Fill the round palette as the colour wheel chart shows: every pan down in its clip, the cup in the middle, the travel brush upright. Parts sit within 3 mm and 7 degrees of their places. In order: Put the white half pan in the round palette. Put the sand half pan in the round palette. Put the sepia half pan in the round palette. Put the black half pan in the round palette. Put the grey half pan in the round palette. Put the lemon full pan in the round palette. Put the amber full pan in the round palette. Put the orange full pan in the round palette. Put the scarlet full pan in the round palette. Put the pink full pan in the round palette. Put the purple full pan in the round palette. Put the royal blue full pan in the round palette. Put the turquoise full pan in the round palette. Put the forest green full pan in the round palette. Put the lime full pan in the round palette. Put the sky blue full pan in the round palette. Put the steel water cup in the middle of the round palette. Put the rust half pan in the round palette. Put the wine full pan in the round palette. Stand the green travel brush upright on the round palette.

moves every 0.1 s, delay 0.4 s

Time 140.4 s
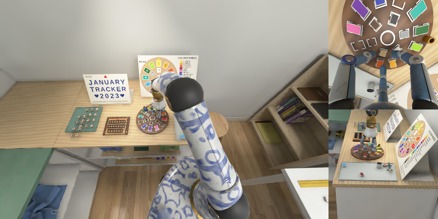C556 R490671360496600500482500598041t500472647i525515646m476514647e513557300

R541500459499482498500e522482482
R536503465500483499500e520487487
R530506472500486499500
R520509481499490499500
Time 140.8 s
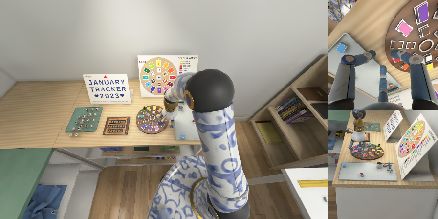C556 R508671343498600500455499589041t500472647i525515646m476514647e524546292

R512510489499493499500
R505508494
R501505498
hold
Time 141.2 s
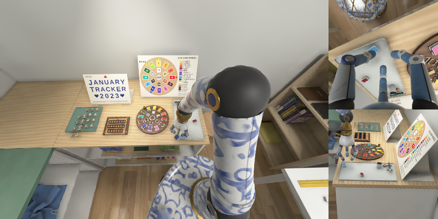C556 R523672328499600501435499576041t500472647i525515646m476514647e532540286

hold
R500501500
hold
hold
